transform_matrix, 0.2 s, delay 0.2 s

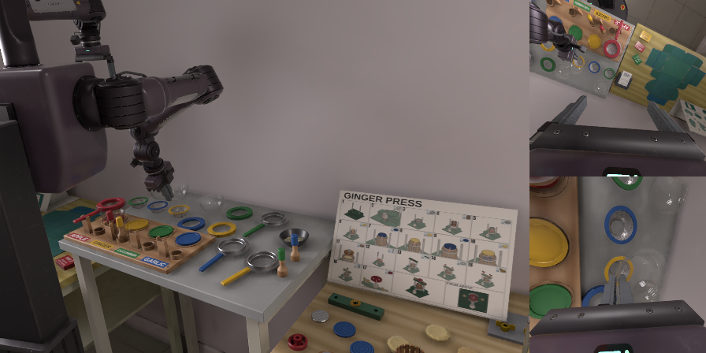R 503 -60 93, 38 -5 -92, 91 -12 39, 6. L 567 186 496, 0 0 -100, 0 100 0, 110. Base. Camera -748 -776 636, 91 26 -33, 25 -97 -7
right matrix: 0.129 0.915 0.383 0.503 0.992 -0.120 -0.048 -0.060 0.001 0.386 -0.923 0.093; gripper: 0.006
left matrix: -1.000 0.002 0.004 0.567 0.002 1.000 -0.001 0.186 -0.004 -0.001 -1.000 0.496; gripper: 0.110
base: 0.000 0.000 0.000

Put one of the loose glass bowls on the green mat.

right matrix: 0.130 0.916 0.380 0.405 0.992 -0.119 -0.052 -0.073 -0.002 0.384 -0.924 0.094; gripper: 0.000
left matrix: -1.000 0.001 0.003 0.567 0.001 1.000 -0.001 0.186 -0.003 -0.001 -1.000 0.496
